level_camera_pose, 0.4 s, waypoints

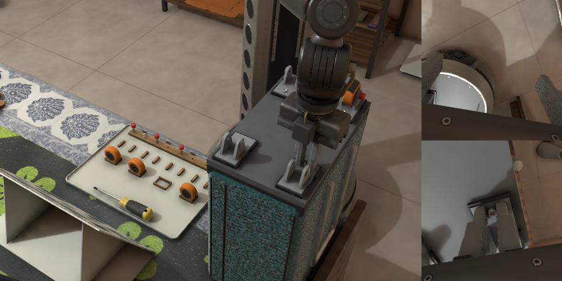R 170 656 648, -1 100 -1, 80 0 -60, 13. L 791 886 1334, -1 100 0, 31 0 -95, 110. Base. Camera 1560, 0 68 73, 100 0 0
R543664412499600499580500440013 L698722583499600500531500405110 B500500500

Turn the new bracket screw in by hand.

R543664412500600499522499403000
